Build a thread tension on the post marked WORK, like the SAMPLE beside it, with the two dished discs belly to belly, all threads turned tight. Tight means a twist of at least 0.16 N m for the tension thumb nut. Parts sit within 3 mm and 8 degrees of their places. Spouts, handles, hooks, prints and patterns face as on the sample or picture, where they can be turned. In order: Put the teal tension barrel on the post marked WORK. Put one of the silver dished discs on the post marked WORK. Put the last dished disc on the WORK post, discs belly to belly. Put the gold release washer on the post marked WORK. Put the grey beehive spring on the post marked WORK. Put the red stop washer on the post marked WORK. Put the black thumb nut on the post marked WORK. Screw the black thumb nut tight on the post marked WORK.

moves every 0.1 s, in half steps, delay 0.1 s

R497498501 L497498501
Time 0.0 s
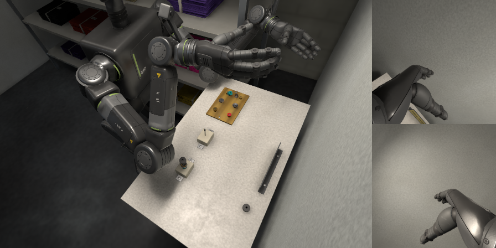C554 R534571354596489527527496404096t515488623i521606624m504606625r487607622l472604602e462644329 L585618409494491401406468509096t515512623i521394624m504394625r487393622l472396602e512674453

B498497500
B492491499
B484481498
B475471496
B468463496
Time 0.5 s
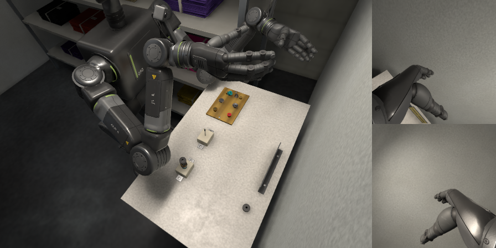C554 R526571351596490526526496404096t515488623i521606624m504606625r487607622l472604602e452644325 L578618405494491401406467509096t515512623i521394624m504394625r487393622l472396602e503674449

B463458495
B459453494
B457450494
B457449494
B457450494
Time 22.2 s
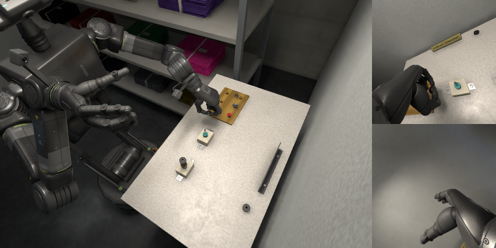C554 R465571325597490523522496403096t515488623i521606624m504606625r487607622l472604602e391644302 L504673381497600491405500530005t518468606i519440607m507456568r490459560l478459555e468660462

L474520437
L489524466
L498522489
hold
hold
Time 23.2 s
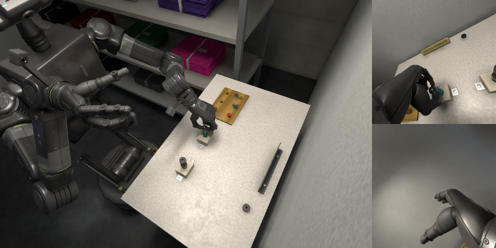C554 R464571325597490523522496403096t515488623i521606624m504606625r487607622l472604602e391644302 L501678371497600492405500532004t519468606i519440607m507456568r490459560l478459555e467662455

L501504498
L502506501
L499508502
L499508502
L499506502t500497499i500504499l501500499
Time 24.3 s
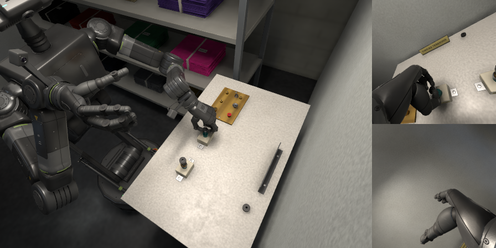C554 R464571325597490523522496403096t515488623i521606624m504606625r487607622l472604602e391644302 L502680371497600492405500532004t519467606i518441608m507456567r490459560l479459554e466663455

L499536502e494510511
L497540503
L499526502i501505498
L497522503m500500502
Lt498496498
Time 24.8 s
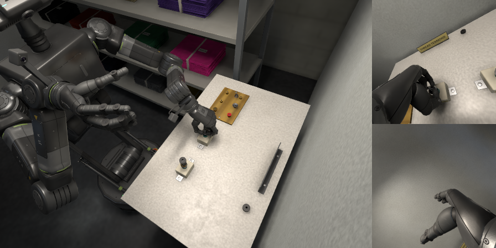C554 R464571325597489523522496403096t515488623i521606624m504606625r487607622l472604602e391644302 L502686371498600491405501532004t521468607i519442607m506455564r490459560l479459554e465664457

L496514500t497496498i500503499m500501504
hold
hold
hold
Lt498497499i500503499
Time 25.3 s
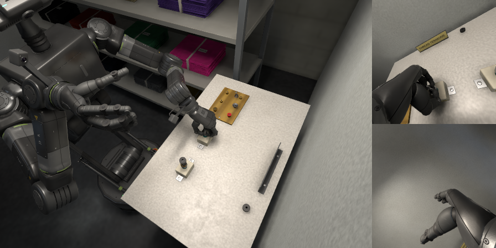C554 R464571325597490523522496403096t515488623i521606624m504606625r487607622l472604602e391644302 L502688371497600491405500532003t520467607i518442608m506456565r490459560l479459554e465665457

Lt499499500i500501500m500500501
Lt500501500i500499500m500500501
Lt500502500i500499500m500500501
Lt500503500i500498499m500500501
Lt500503500i500497500
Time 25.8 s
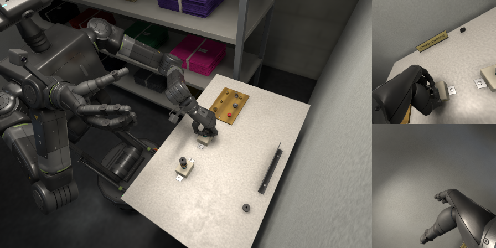C554 R464571325597490523522496403096t515488623i521606624m504606625r487607622l472604602e391644302 L502688371497600491405500532006t520469606i518440608m506456565r490459560l479459554e465665457

Lt499506500i499492500m500500502r500500501l500500501
Lt497511501i498489500m500500503r500500502l500501502
Lt498507501m500500504r500500503l500502503
Lt498503500m500500505r499500503l500502503
L501496503i500499500m500500506
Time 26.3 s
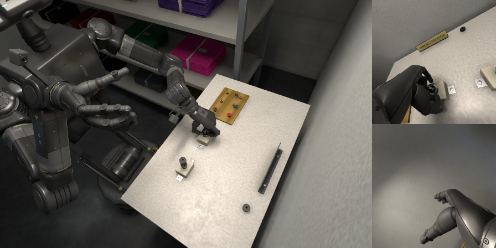C554 R464571325597490523522496403096t515488623i521606624m504606625r487607622l472604602e391644302 L502688371497600492405500532021t518479607i517428608m506457568r490459563l479461557e465665457

L515484516m500500507r500500502l500500502
L532472535500498500500m500499507r500500502
L550470559498494499500m500500502
L564478579497490501500m500500499r500501501
L572488587497488501500
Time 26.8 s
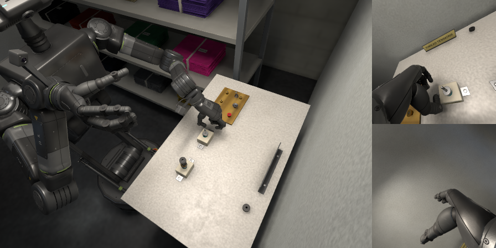C554 R464571325597490523522496403096t515488623i521606624m504606625r487607622l472604602e391644302 L511683382497600491404500528021t517478607i517428608m506456576r490459565l478461559e467662465

L571494584497488501500
L571502584498488499500e501484554
L571510584498488499500e499486553
L568522581498490499500e496492545
L562532574498492499500e493496536
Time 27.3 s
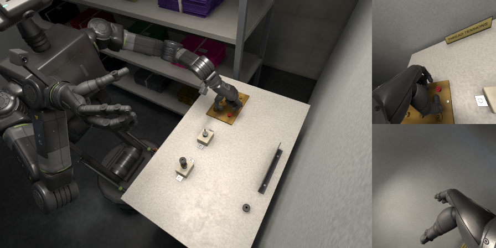C554 R465571325597490523522496403096t515488623i521606624m504606625r487607622l472604602e391644302 L530686403498599488402500518021t517478607i517428608m506456575r490460566l478461559e467659478

L544536553
L525534531
L508526512500500500500
L501514503
L498504499
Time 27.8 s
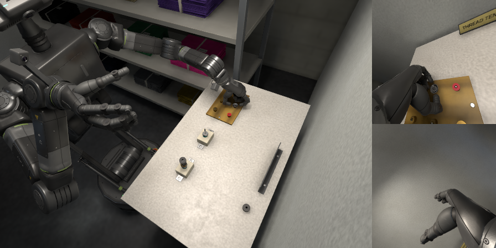C554 R465571325597490523522496403096t515488623i521606624m504606625r487607622l472604602e391644302 L537693411498599488401500517021t517478607i517428608m506456575r490460566l478461559e465660482

hold
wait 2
Lt500496500i500504500
Lt500495500i500505500
Li500505500
Li501505500
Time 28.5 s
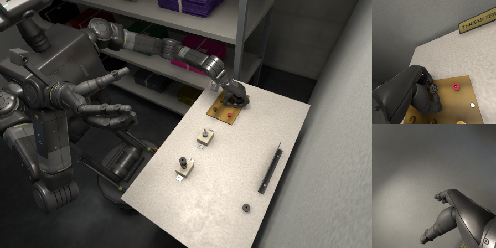C554 R465571325597490523522496403096t515488623i521606624m504606625r487607622l472604602e391644302 L537694411498599488401500516015t517475607i517432608m506456575r490460566l478461559e465660482

Lt501498500i501505500
Li501505500
Lt500497500i500503500
L496498499t500496500i500500499
Lt500499499i500502499
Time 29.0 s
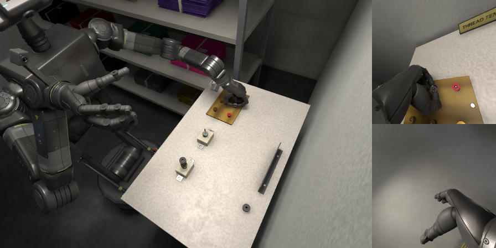C554 R465571325597490523522496403096t515488623i521606624m504606625r487607622l472604602e391644302 L537694411498599488401500516010t518471607i518436608m506456575r490460566l478461559e465660482

Lt500498498i501505498m500500498r500500498l501499499
L498496499m500500497r500500497l501499498
L498488499t500497499i501506498m500500497r500500497l501500497
L496476499m500500497r500500497l500500498
L491458495t500497499m500500497l500500498
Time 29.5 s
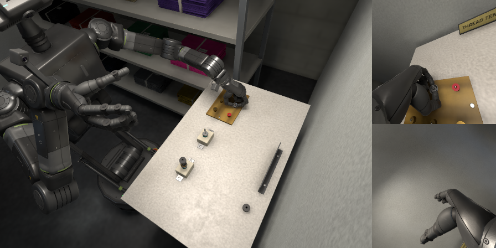C554 R465571325597490523522496403096t515488623i521606624m504606625r487607622l472604602e391644302 L537692411498599488401500517009t518471607i518438608m506456571r490460562l479461556e465659482

L480444484500502500500t500496498i500506498m500500497r500499498l500499498
L463438463500506500500
L444438443500508500500t500495497i501507497m500500497r500499497l501499498
L432446430500510500500t500496497m500500497l500499498
L429454427500510500500t500498498i501505497m500500497r500499497l500499498
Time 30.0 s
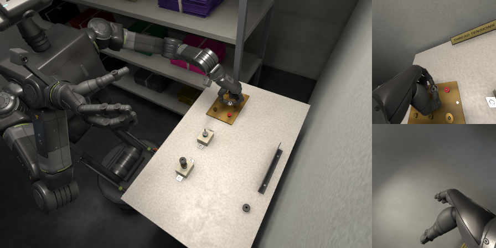C554 R465571325597490523522496403096t515488623i521606624m504606625r487607622l472604602e391644302 L527678401497599488402500521008t518470607i518438609m506456566r490459559l479459553e468657477

L426464423500510500500t500499499i501504498m500499498
L425470421500510500500t499499499r500499500
L425480421500510500500m500500501e508500445
L425488421500508500500
L433502428500506500500t500498498i501505497
